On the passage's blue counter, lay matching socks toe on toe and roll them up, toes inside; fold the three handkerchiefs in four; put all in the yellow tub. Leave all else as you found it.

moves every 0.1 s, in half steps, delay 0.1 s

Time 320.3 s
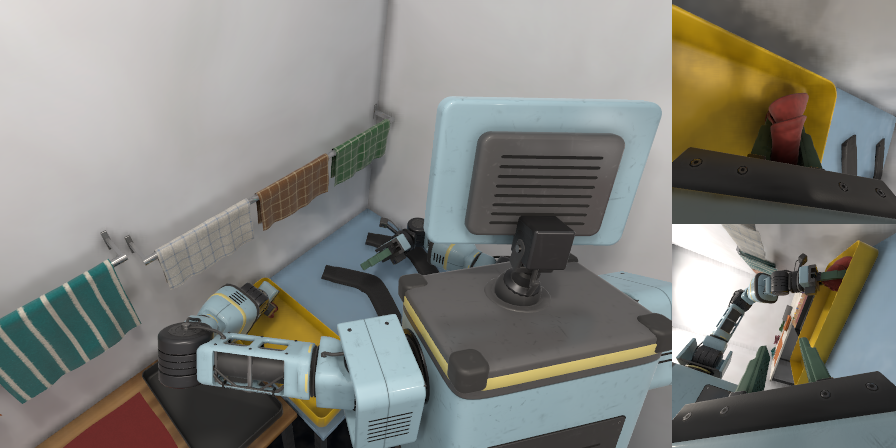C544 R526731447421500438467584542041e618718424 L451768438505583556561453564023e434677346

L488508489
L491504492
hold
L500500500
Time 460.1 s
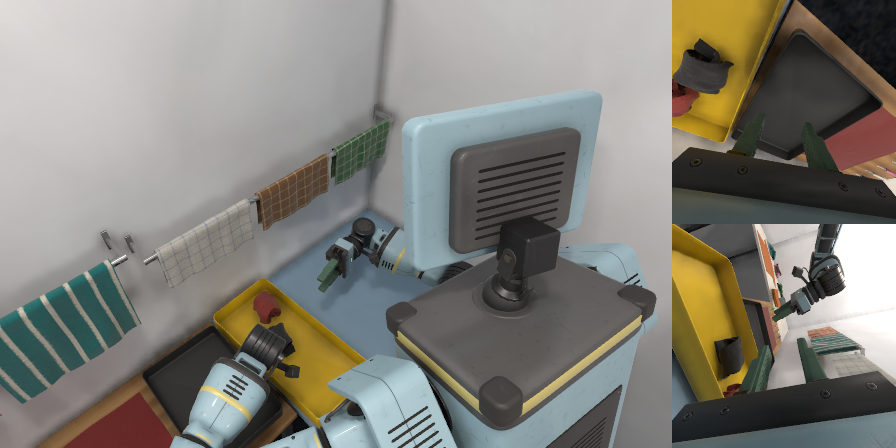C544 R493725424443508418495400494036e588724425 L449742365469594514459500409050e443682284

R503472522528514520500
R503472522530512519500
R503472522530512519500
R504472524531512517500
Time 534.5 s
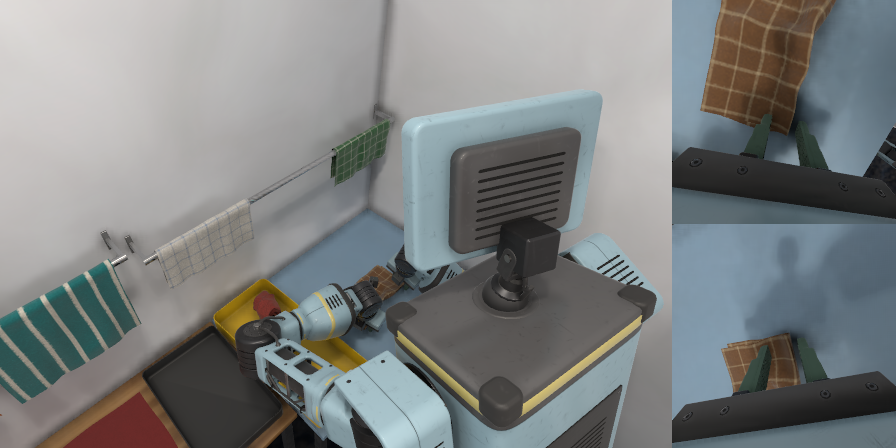C544 R558772463504595532569521431036e620745410 L526774423508596526585507447033e463702363

hold
hold
R502500499500500500496 L499506503500500500497
hold
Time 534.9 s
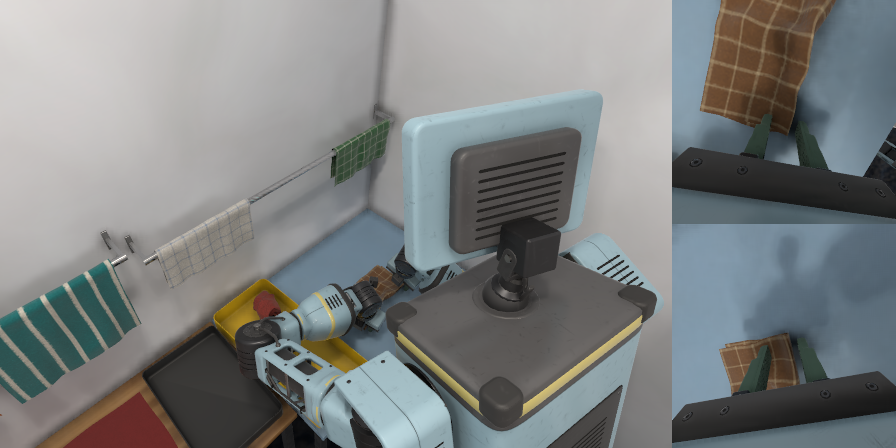C544 R558772463504595532569521431035e620745410 L526774423508596525585507447033e463702363

R504502499500500500496 L497506503501500502496
R502502499 L493506504501500502496
R502502499500500500496 L492506507
R501502497 L490504508501500502496
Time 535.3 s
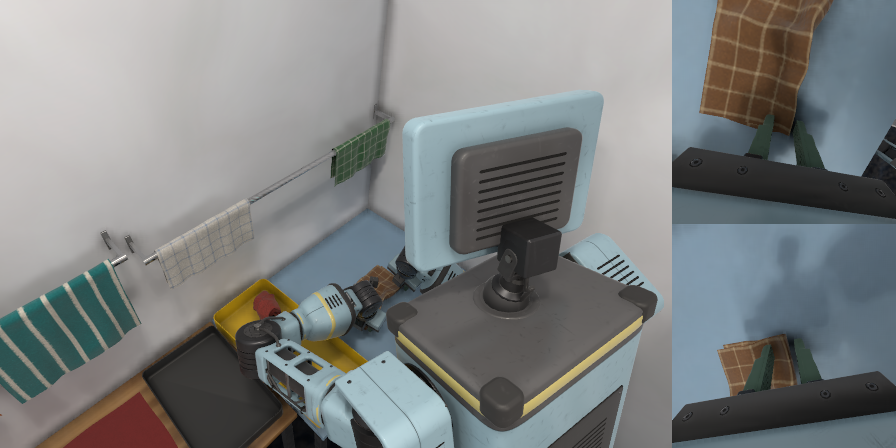C544 R559772462504595532569521431024e621746410 L526774423509596525584506447027e463702363

R501502497500500500496 L488504508
R501502497 L491504505503498503496
R504502499499500498496 L491504505
L493504504501500502496
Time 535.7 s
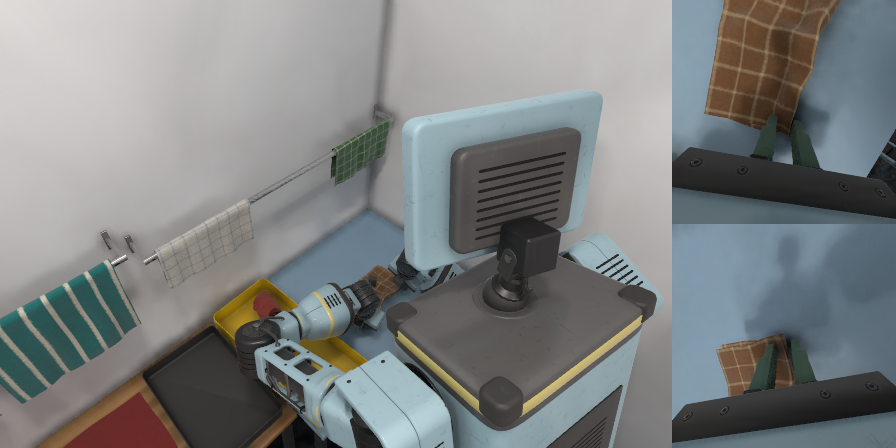C544 R559773462504595532569521431016e621746409 L525774424508596526585507447020e463702363

R502502499500500500496
R501502497 L491504505500500500496
R501502497500500500497
L496504501501498502497
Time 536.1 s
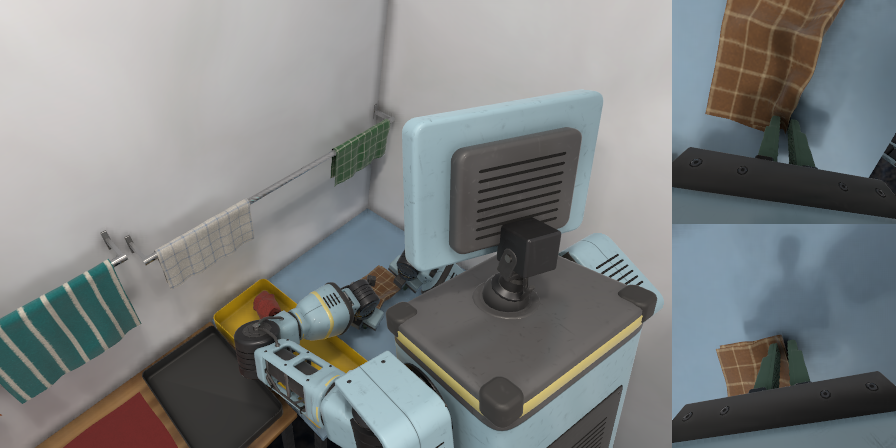C544 R560773461504595532569521431008e622746409 L524774424509596525584506447013e462702363

R500500500500500500497
L500504500500500500497
R500500500500500500497
L500504500498500501497
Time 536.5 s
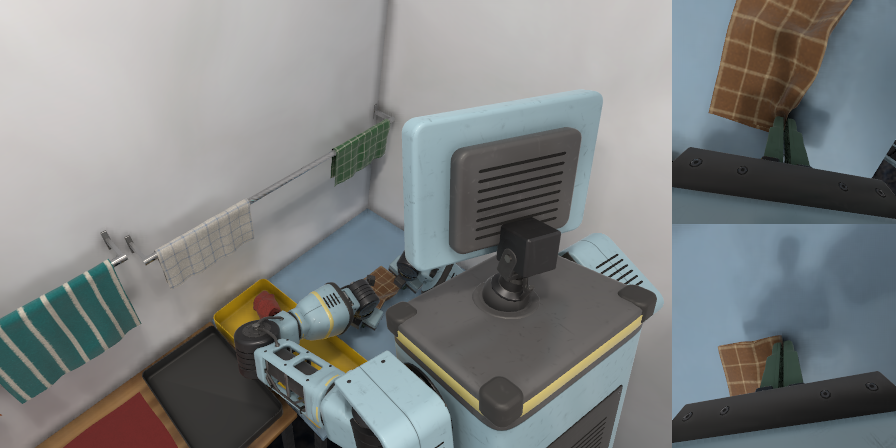C544 R560773461504595532569521431002e622746409 L524774425508596526585507447004e462701363

hold
R500500500500500500506
hold
hold
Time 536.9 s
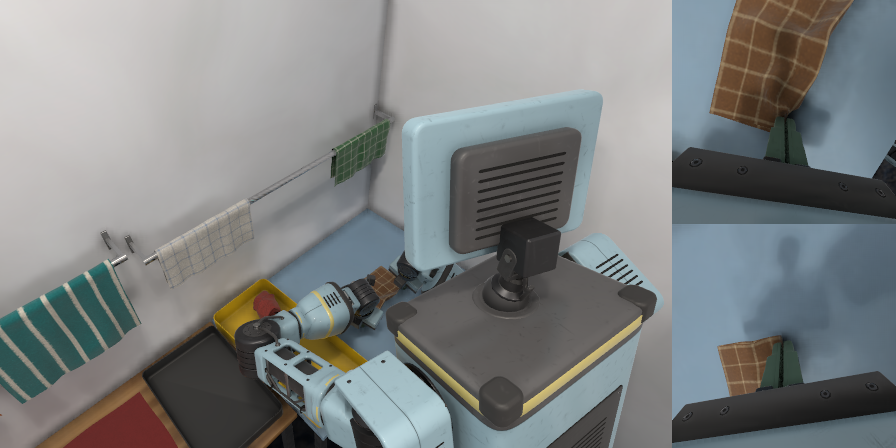C544 R560773461504595532569521431002e622746409 L524774425507596526585508447002e463701363

L499504498499500498506
hold
hold
R499486503506500506500 L498490501504510507500
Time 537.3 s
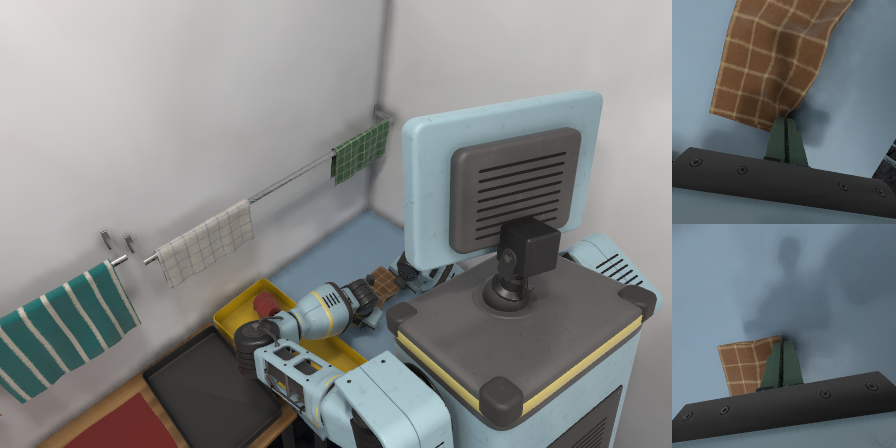C544 R560773461504595532569521431002e622746409 L524774425508596526585507447002e462701363

R496472508513498514500 L496474501509518514500
R495466510516498516500e517506488 L495464504512520517500e493468511
R492468509515498514500 L493464504511518515500
R491468510513498514500 L492464507511514513500
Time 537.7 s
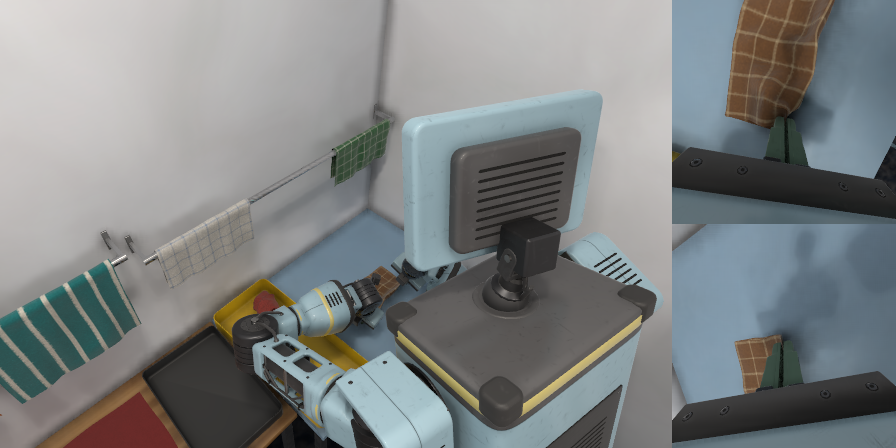C544 R559767463496591541567533434002e625747408 L523768425502595532577519439002e461698364

R490466514513498513500 L492464507508512512500
R491466516510498511500 L492466507508508510500
R488466515510496511500 L492466507508504510500
R485464518510496509500 L489464510509498508500
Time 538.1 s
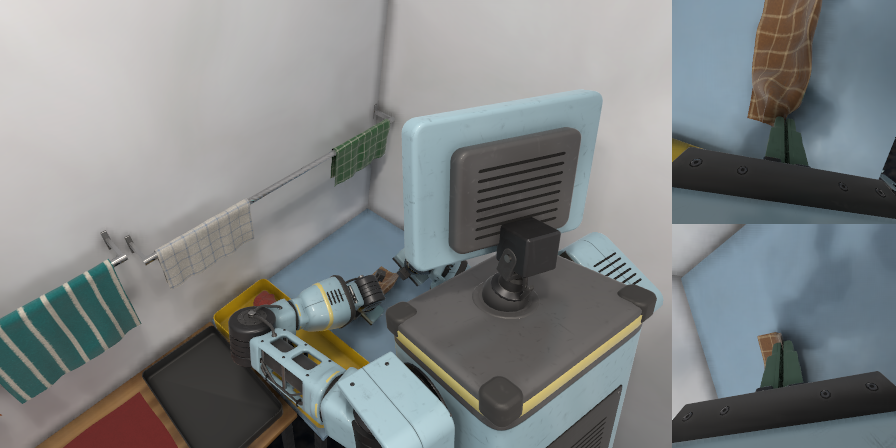C544 R557760465487587548565544438002e626747408 L521761427497593538570529435002e460693365

R482462521508496510500 L486460513509496508500
R477460527507494508500 L482458517506494506500
R474458530507492508500 L484458520504492507500
R475460532506492506500 L486460520504492507500
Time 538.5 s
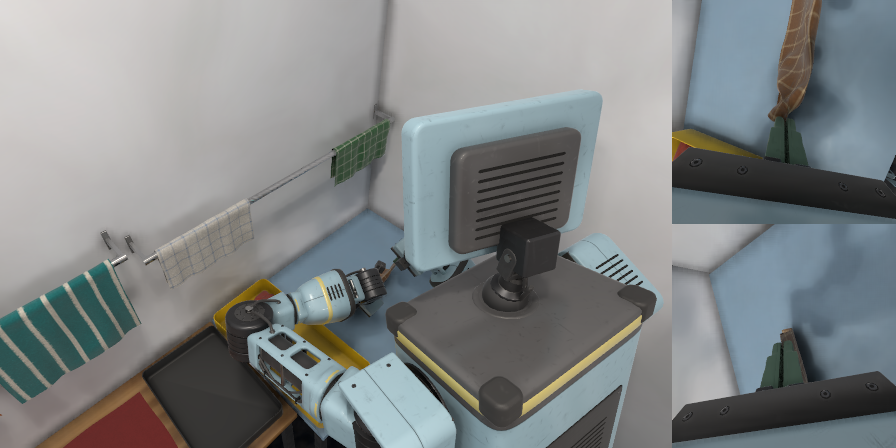C544 R553751470479582553564552444002e625745411 L518752430491590543570536439002e459689365

R474466530504490507500 L487464519504492507500e504474511
R477474527504490505500 L492474513504490505500e506480511
R482482521503488503500 L498482507503488503500e508490512
R487492517501488502500 L505492503500486500500
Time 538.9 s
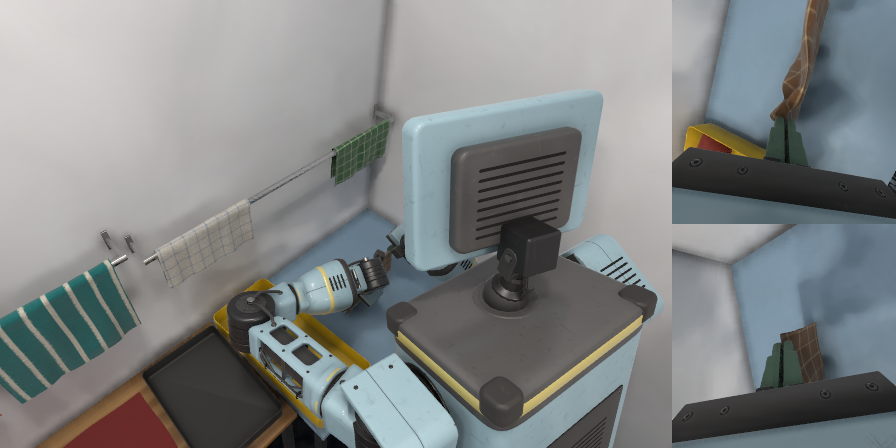C544 R548745476472580554566557450002e622742416 L516745433484588544573541445002e460684368

R490498514500486500500 L510496499500486500500
R490498514499482498500 L516500497499484498500
R488500515499480498500 L520502495499480496500
R484502516497478497500 L522502497497476497500
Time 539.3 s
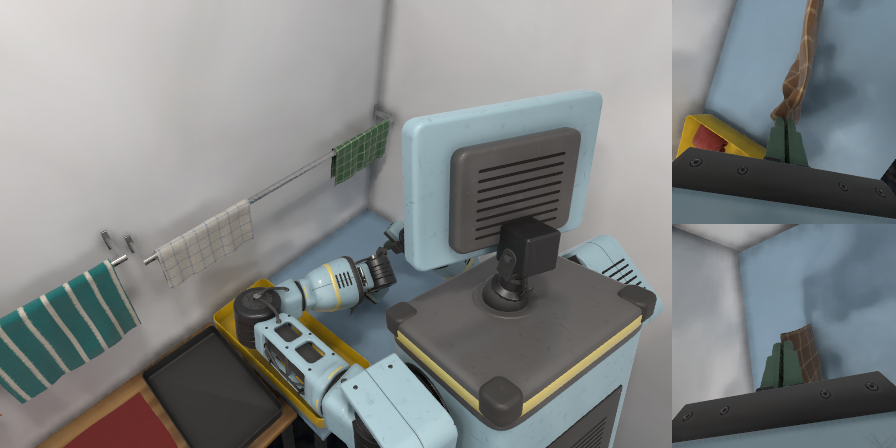C544 R545744479466580550571556458002e622740420 L518744433480589542579540454002e463684371

R482502517497474497500 L526500495497474497500
R480500517498472494500 L530500496498472494500
R480500515498470494500 L531500498498472494500
R477500514498468494500e487480525 L534500499498470494500
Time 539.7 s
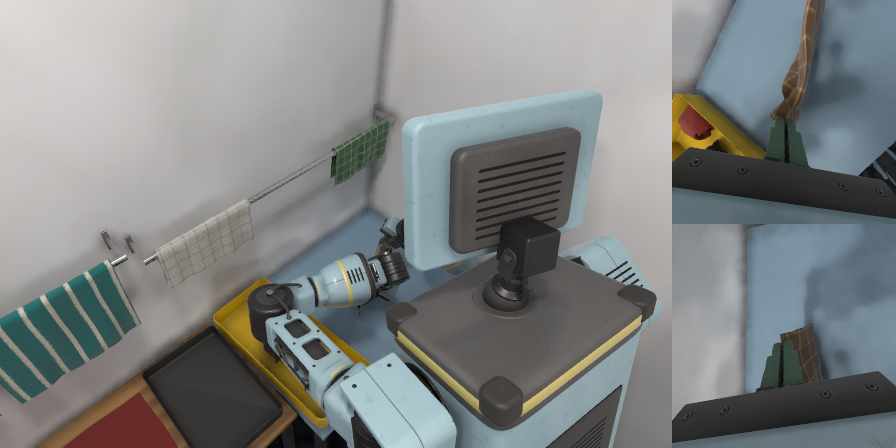C544 R542744483461581543579554470002e622737425 L523745432476590537587537467002e469687375

R477500512497466492500 L534500501499468492500
R476500510499466492500 L537500502499466490500
R476500510499466492500 L537500504499466490500e539512523
R475500508499466490500 L540500505501466489500e541510522
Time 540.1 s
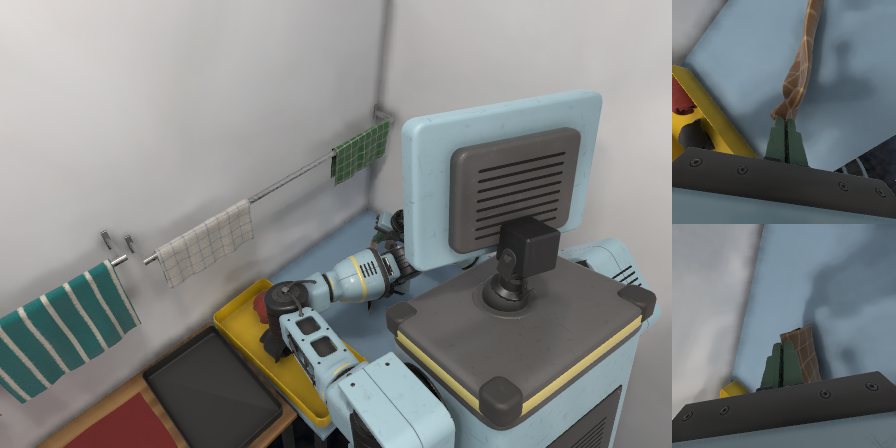C544 R537744485456584532587549490002e619732431 L530744432474592529594531489002e477691380

R475500506499466490500 L539498510501466489500
R474498505501466489500 L538500512501466489500
R475502500502466489500 L536502513502466489500
R477500499502466489500 L536500513504466488500
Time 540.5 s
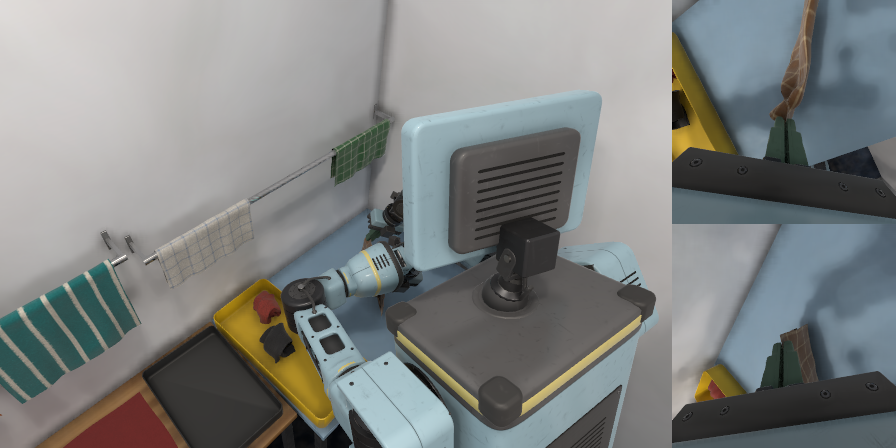C544 R531744487457588519590541515002e615726437 L540745435474594522596522516002e486694384

R478500497502468489500 L535498516504468488500
R480498498503470490500 L533500516504470488500
R482500496505470490500 L531500517506472487500
R484500495505472490500 L527500516506474487500
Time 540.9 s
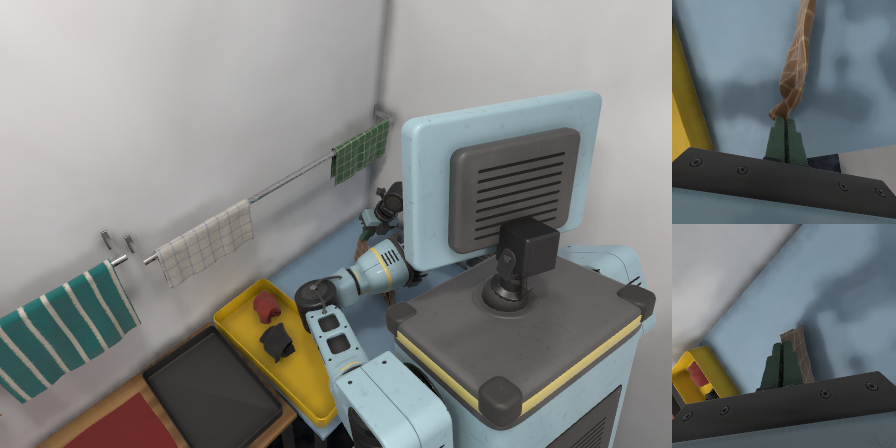C544 R526744487461591511587533537002e610720441 L547745438478596519591513539002e493697386

R485500494505476490500 L524500515507476489500
R487500494507478489500 L522500516507478489500
R490498495507480489500 L520500514507480489500
R492500494505484490500 L515500512509484489500
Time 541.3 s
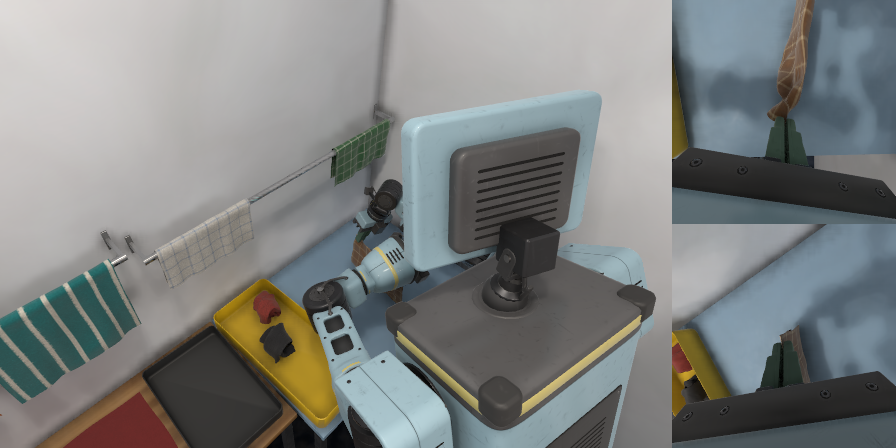C544 R523744485466594509581524554002e605716443 L552745441483597520583503555002e498699387

R492498496506488492500 L512500511509486489500
R495500497508492491500 L507500508507490489500e492502496
R497500499508494491500 L504500505508494491500
hold
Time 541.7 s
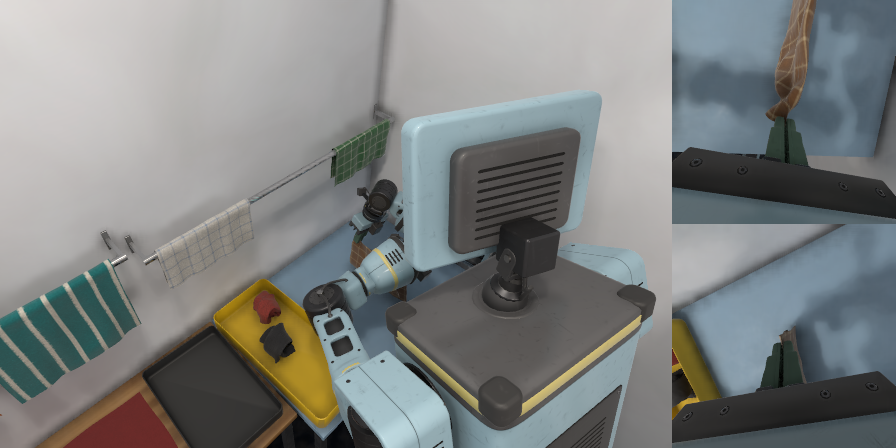C544 R521744484472595511577516561002e602713443 L554745443489596524578494562002e498701386

L500500500501500497500
R500500500
hold
hold
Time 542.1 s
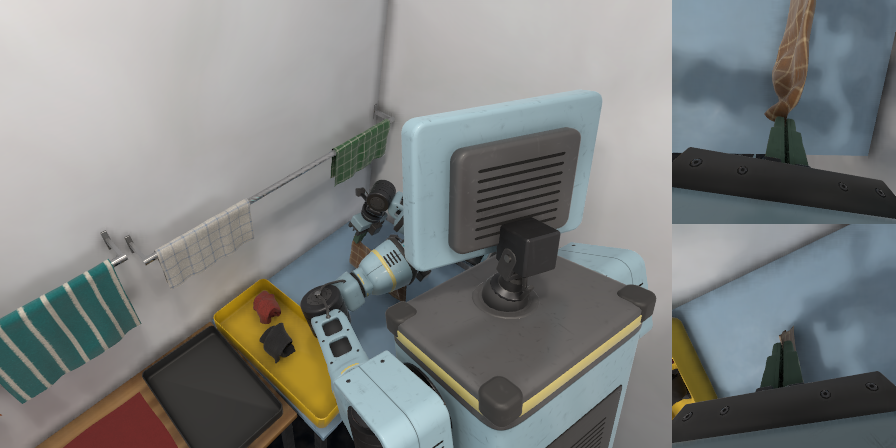C544 R521744484473596511577514562002e602712443 L554745443490596525578491563002e497701386

hold
hold
hold
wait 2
R497506499502500499500 L499506498502500499500
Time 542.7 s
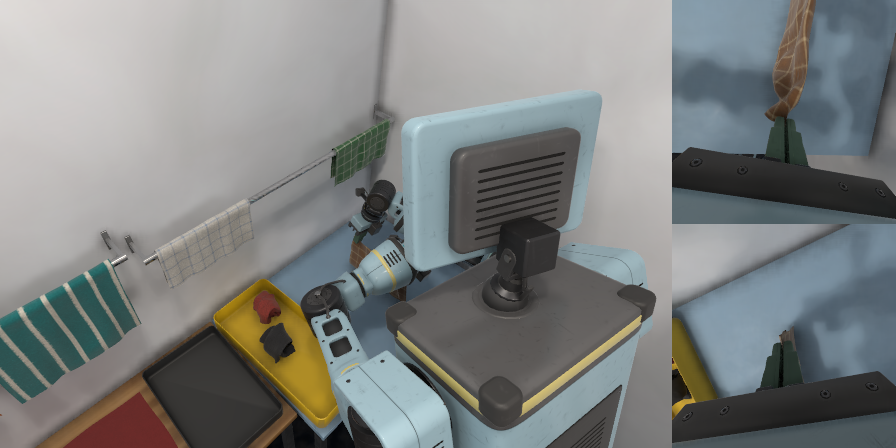C544 R521744484473596511577514562002e602712443 L554745443490596525578491563002e497701386

R497512499503500497500 L497512499503500497500
R496516495504500494500 L494516496
R494514494504500494500 L494514494503500495500
R491516492504500494500 L493516492
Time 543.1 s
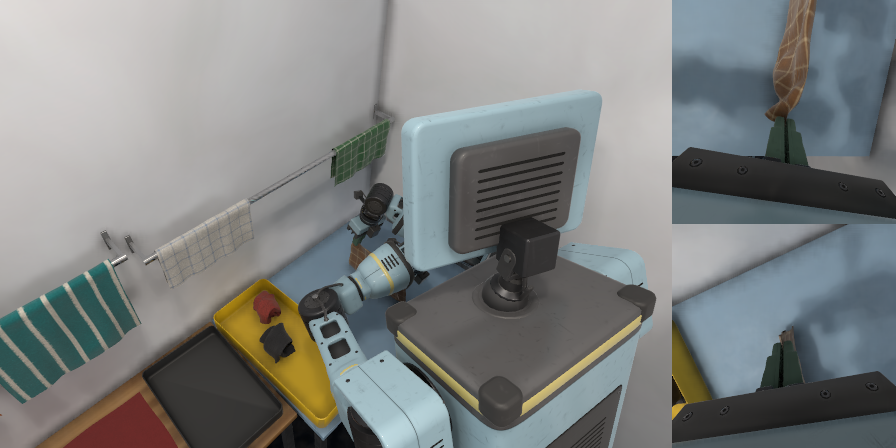C544 R521746484475596513577511562002e601713443 L554747443492596527577489562002e496703384

R491518492504500494500 L491520492503500497500
R490522489504500494500 L488522489503500497500
R487524487504500494500 L485524486504500494500
R482526483506500494500 L484526484504500494500
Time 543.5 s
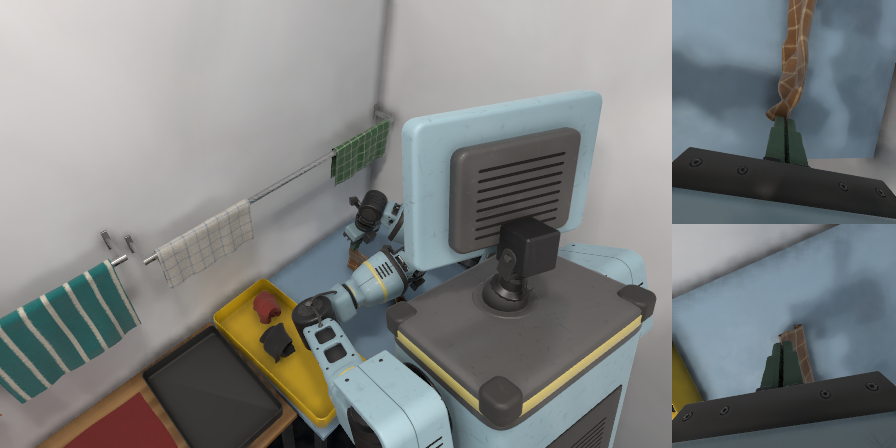C544 R519751482480597516578505563002e599713441 L551751441495595529577485562002e492706381

R481526481508500493500 L481528481503500495500
R481528481508498493500 L480528479503500495500
R481528481506500492500 L480528479504500494500
R481528481506500492500 L479528482504500494500
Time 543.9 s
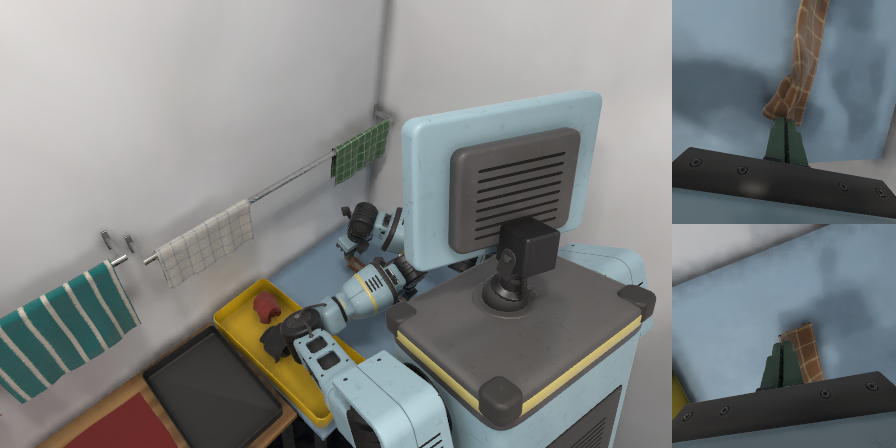C544 R514757478485597521578498563002e594714439 L547757437499595532576480561002e486711376

R479526482506500494500 L479530482504500494500
R481528481506500494500 L481530481e474512473
R481528481506500494500 L481528481503500495500e474510473
R481526481506500494500 L482526483504500494500e473512471
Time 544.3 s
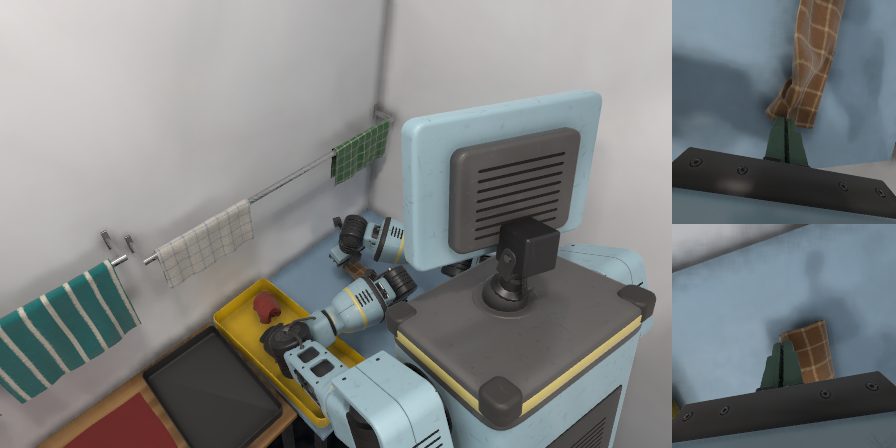C544 R511762474490596525578492563002e589715435 L544763433501594534576477561002e480715370

R481524481506500492500 L481526481504500494500
R478520480506500494500 L481522481504500494500
R479516482504500494500 L478518480504500494500
R481518481504500494500 L478518480
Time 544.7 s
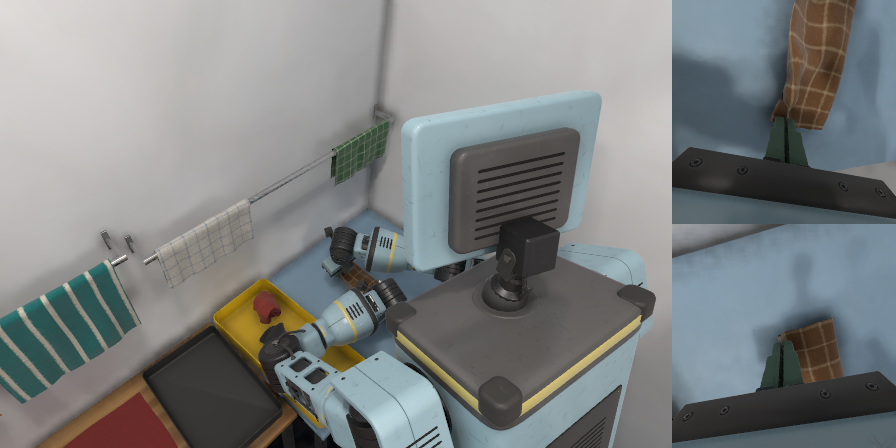C544 R506768469495595530577485562002e583714431 L539768429506592538575471560002e475717363

R478516480505500496500 L478516480503500497500
R478514480505500496500 L481514481504500494500
R481510481503500497500 L481512481504500494500
R488506489501500497500 L488508489
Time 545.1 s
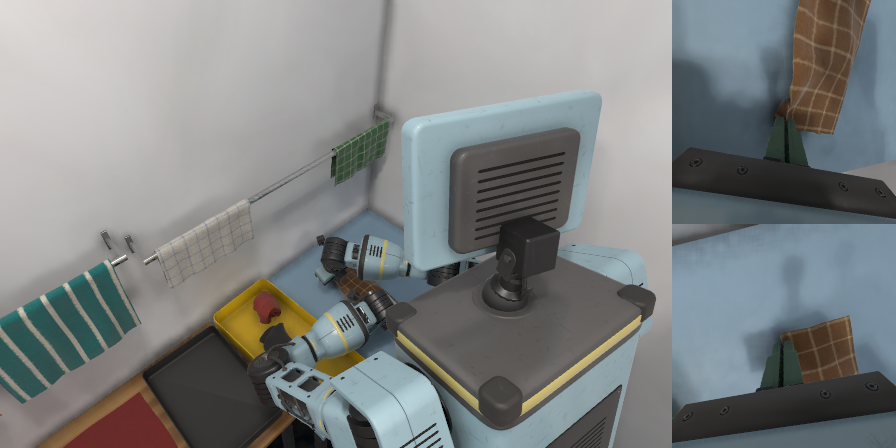C544 R501771465499595533576480561002e576713426 L534772424509591540574467559002e470719356

hold
R500500500 L500500500
hold
R503498501 L501496502
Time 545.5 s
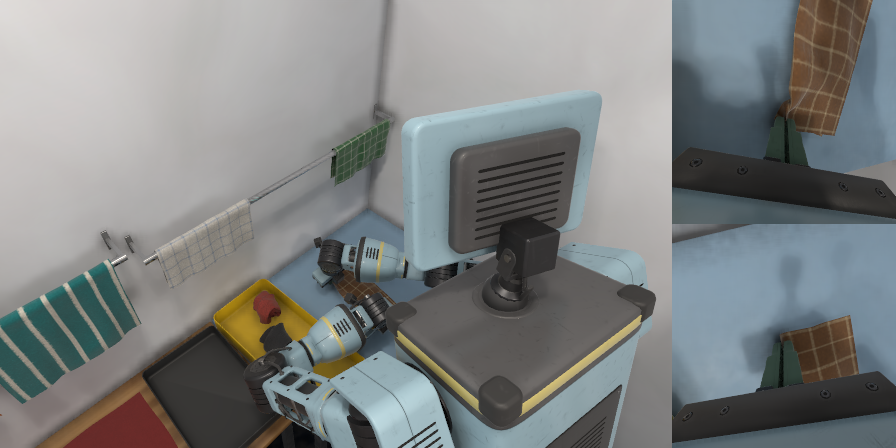C544 R500772464499595533576479561002e574712424 L533772423509591541573466559002e468720353

R509486508498500501500 L509486508
R516474516497500503500 L518474517499500503500
R522468522496500506500 L522466522e517482538
R524468521496500506500 L522466522497498503500
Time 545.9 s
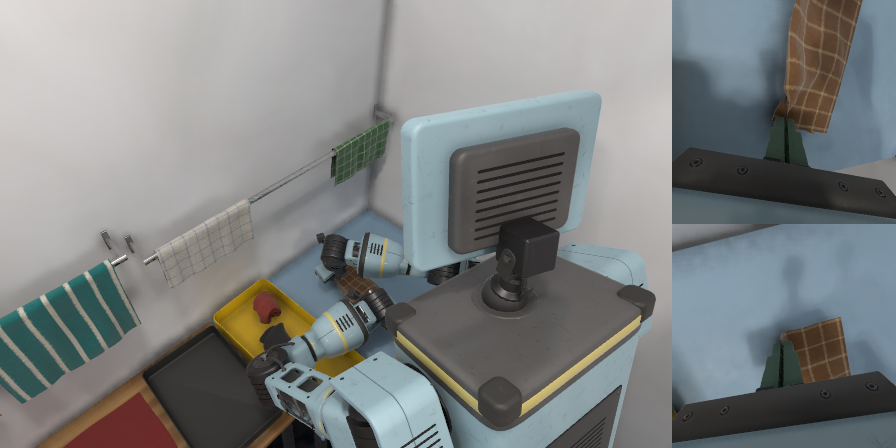C544 R502768466498595532576481562002e577712427 L536769426509591540574467559002e469719356

R524468521496500506500 L522468520
R522470522496500506500 L522468522499500503500
R522470522493500504500 L523466524
R523470524493500504500 L525468523
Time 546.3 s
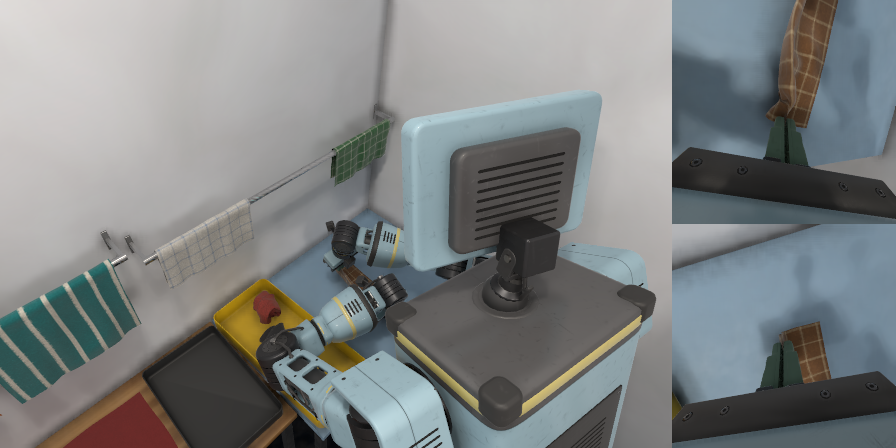C544 R508761471493596528577487562002e584713433 L541761430507592539574469560002e474716363

R525468523496500506500 L525470523
R527466525496500508500 L527466525
R528466526494500508500 L527464525
R528466526492500507500 L527466525
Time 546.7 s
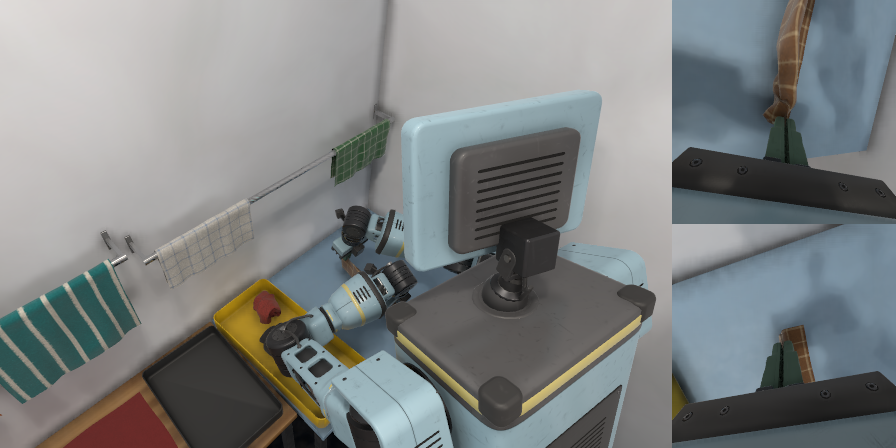C544 R513754476489596525578493563002e591713437 L546754435507592539574469560002e479713370

R528468526494500506500 L528468526e527476531
R528470526494500506500e525500513 L528470526
R527476525494500506500 L530474526
R529484524494500506500 L529482524
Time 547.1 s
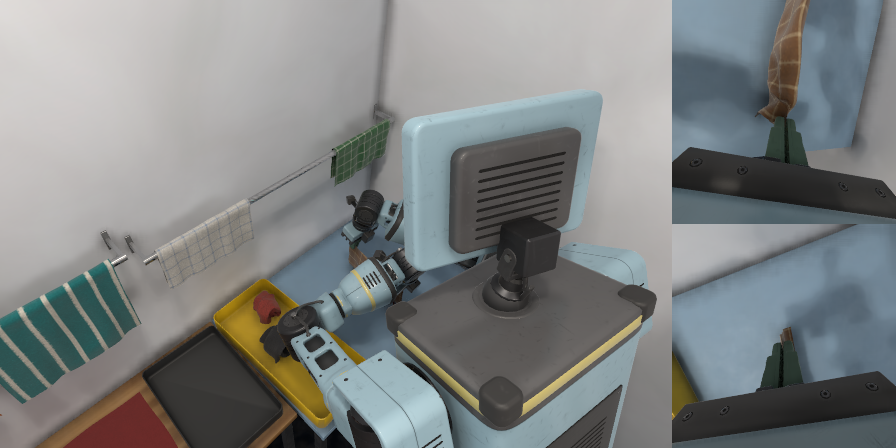C544 R519747482484597520578500563002e597712441 L552748441507592539574469560002e485709376

R530486526494500508500 L530486526
R532492525494500506500 L532492525501500497500
R532496525496500506500 L534494524503500497500
R529494524496500506500 L531494523503500497500
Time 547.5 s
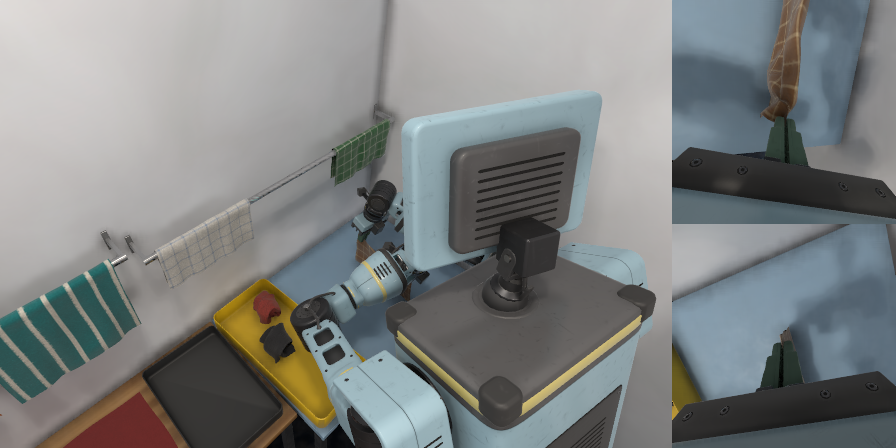C544 R526744487479596516578507563002e603712444 L559745446508592539574468560002e492707381

R525498517 L525496519503500497500
R517498513497500503500 L517496513
R508500506 L508498506
hold
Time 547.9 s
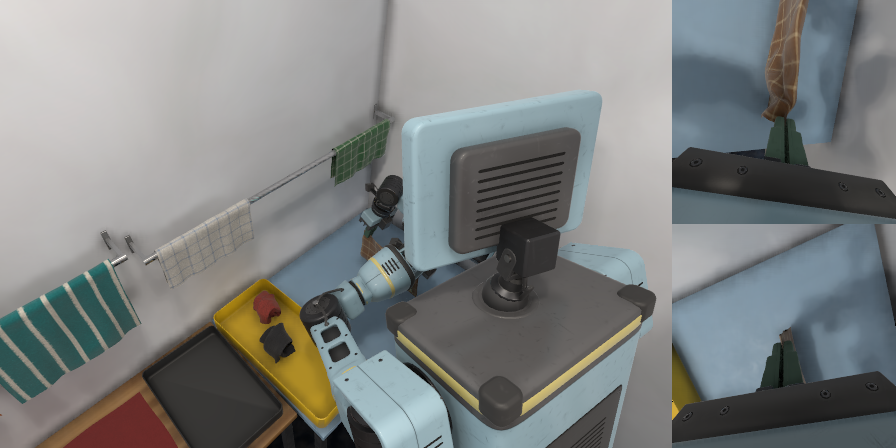C544 R531744491476596513577511563002e607712445 L564744450509591541573466559002e497707383

R500500500
hold
hold
hold
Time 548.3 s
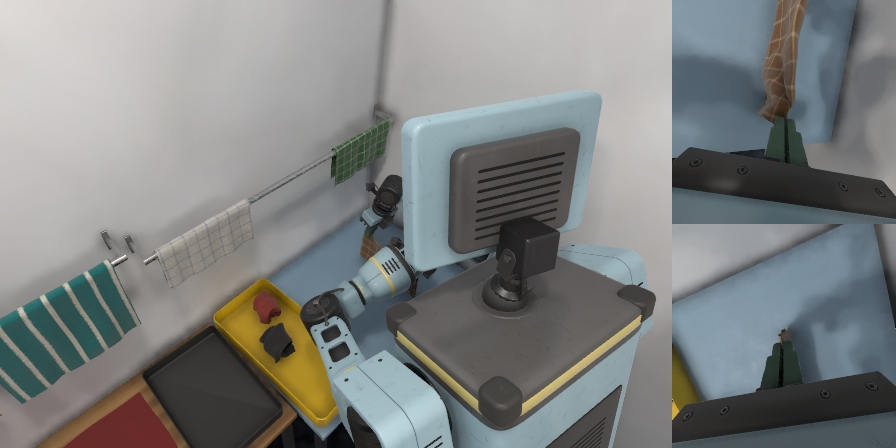C544 R531744491476596513577511563002e608712446 L564744450509591541573466559002e497706383

hold
hold
hold
hold
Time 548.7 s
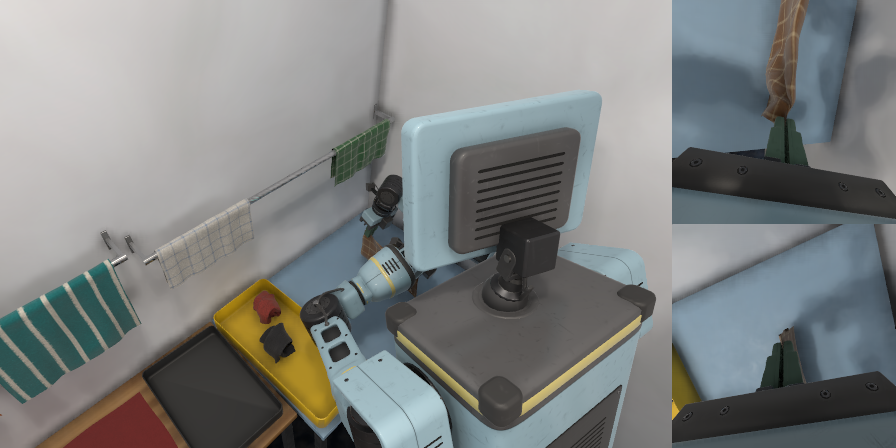C544 R531744491476596513577511563002e608712446 L564744450509591541573466559002e497707383

hold
hold
hold
hold
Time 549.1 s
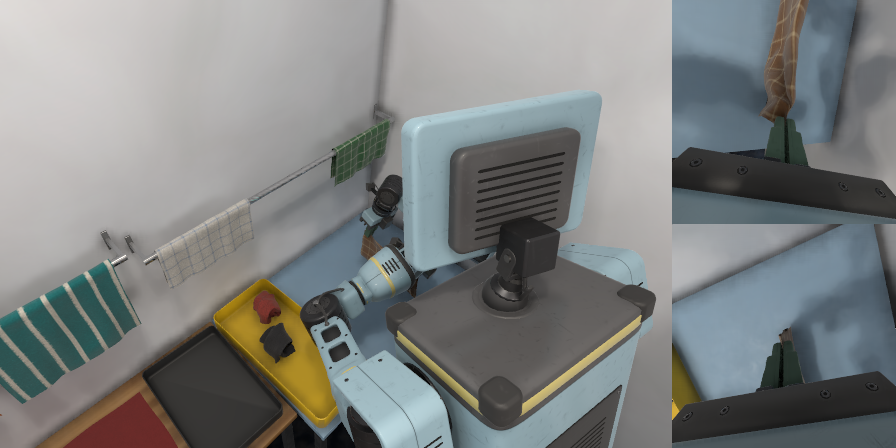C544 R531744491476596513577511563002e608712446 L564744450509591541573466559002e497707383

hold
R469498472 L469500472497500503500e469496489
R442498446 L440500447494500508500e440498478
R427498434501500502500 L428498436492500509500e433500472
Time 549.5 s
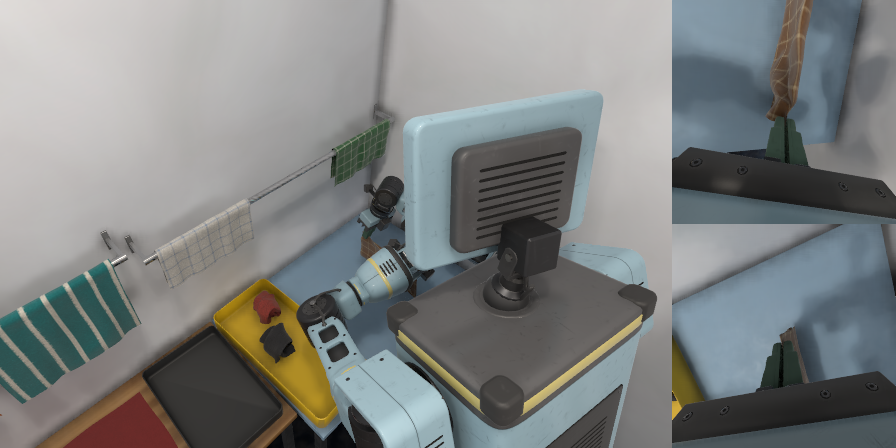C544 R527744487475596513577511563002e606712445 L560744446507591540574468560002e495706382

R433500438499500503500 L432500436491500510500
R439496445 L439498445492500509500
R445498449 L443500450492500509500
R448500452499500503500 L446500453492500509500
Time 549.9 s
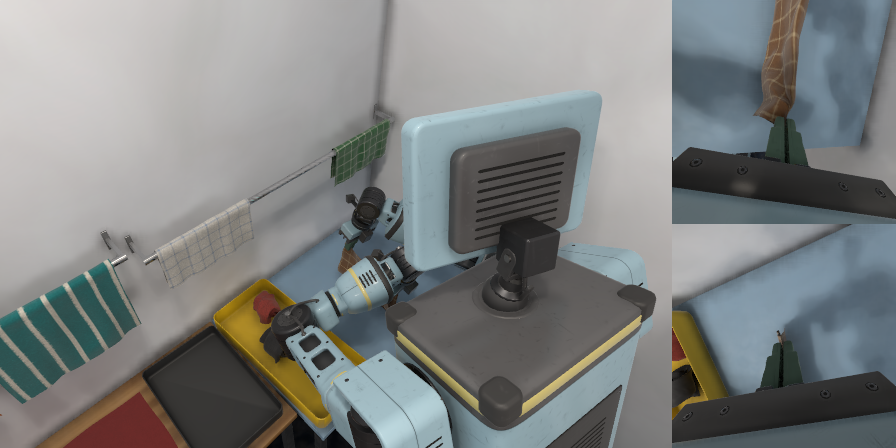C544 R513743475475596513577512562002e596713440 L546744434502594535576476561002e482707376

R453500455 L451500455492500509500
R459500461499500503500 L457500460494500506500e466490480
R463498466499500503500 L462500464494500506500
R466500469497500503500 L467500471494498506500
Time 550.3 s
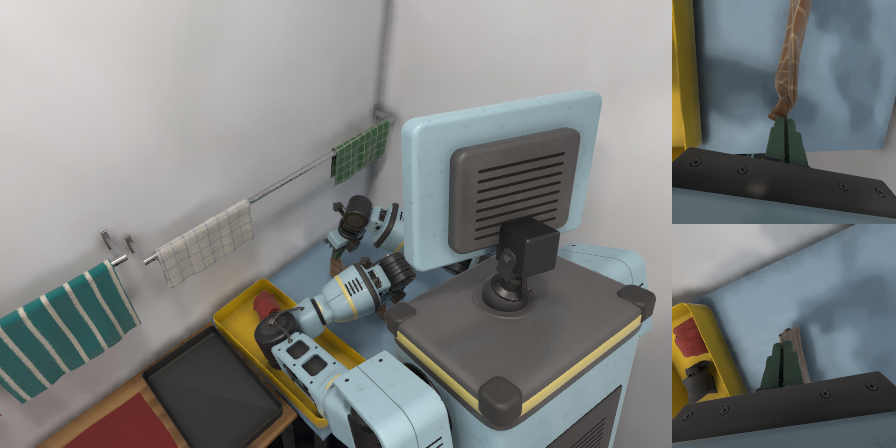C544 R503743466473596512577514562002e589713436 L536744424497595531577483562002e473706370

R470500474 L471500476494498508500
R476500481 L476500481494500508500
R482498485499500503500 L482500485496500506500
R488498489 L488500489496500506500
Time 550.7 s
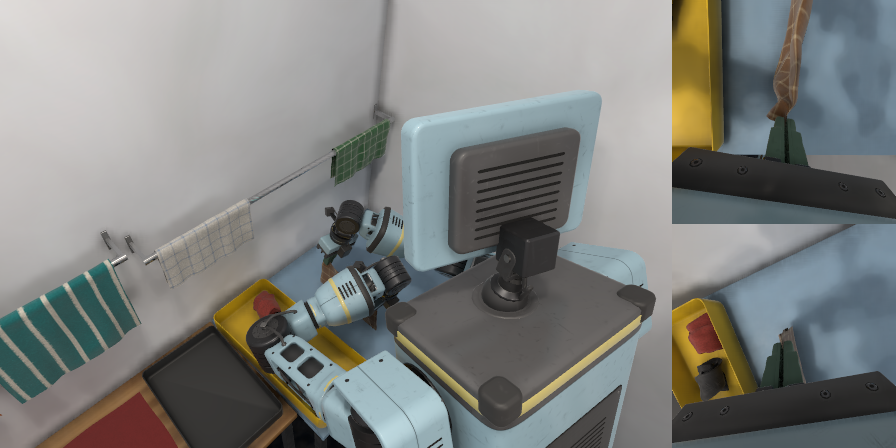C544 R497743460472595511577516562002e584712434 L530744419491596527577490563002e469705368

R494502494499500503500 L494500494496500506500
R499504498497500503500 L499504498496500506500
R503508503 L503508501495500504500
R506514506 L506514506497500503500
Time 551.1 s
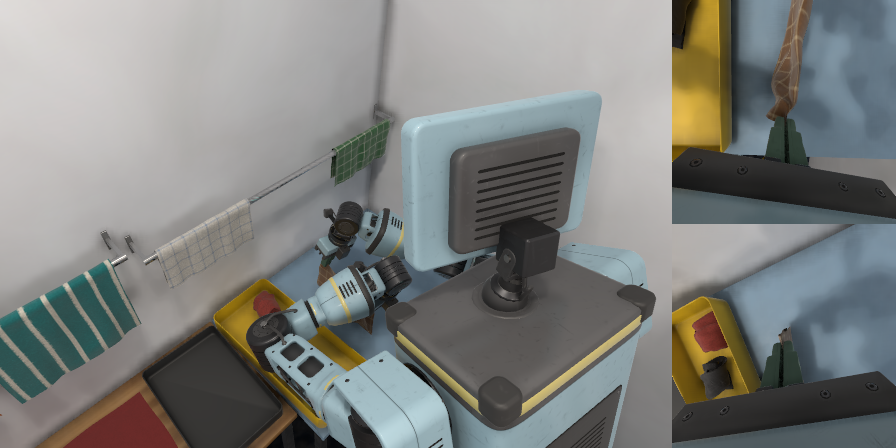C544 R496744459470595509576518562002e583712433 L529744418488596524578495563002e469704368

R509520508499500503500 L510520509497500503500
R511524509497500503500 L512524511
R512524511497500503500 L512524511499500503500
R513524514 L513524514499500504500
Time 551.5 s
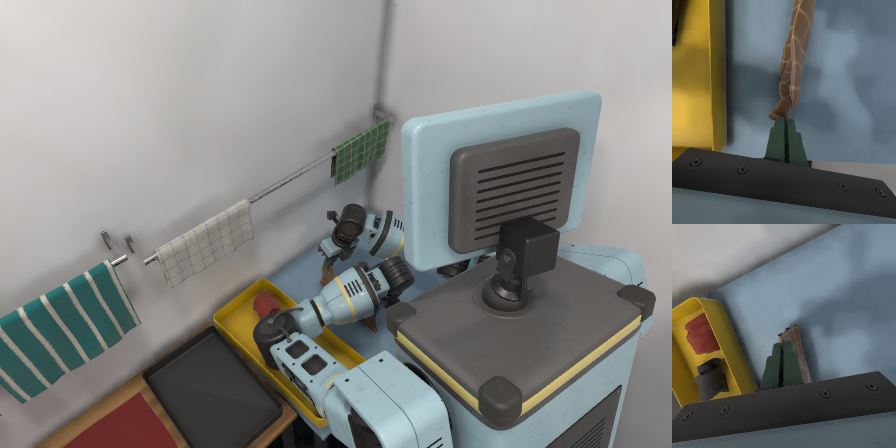C544 R498748461468595508576521562002e586714433 L531749420486597522578497563002e472706370

R518528515499500503500 L516524516497500503500
R521530518497500503500 L519526519497500503500
R522528522497500503500 L524530521
R523528524 L525530523499500503500
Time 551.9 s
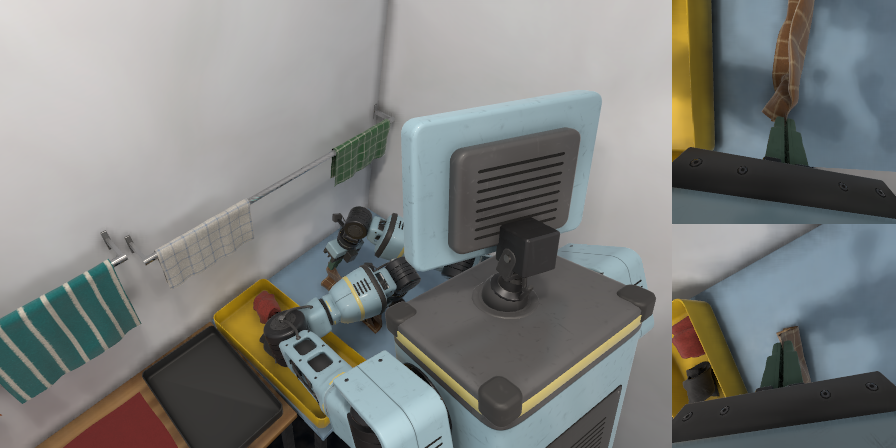C544 R502754465467594506576523561002e590717434 L535754424483597520578501563002e477707373

R522530522499500503500 L525530523e531502517
R524532521499500503500 L522530522
R525532523 L522530522501500502500
R522534522498500501500 L524532521499500503500
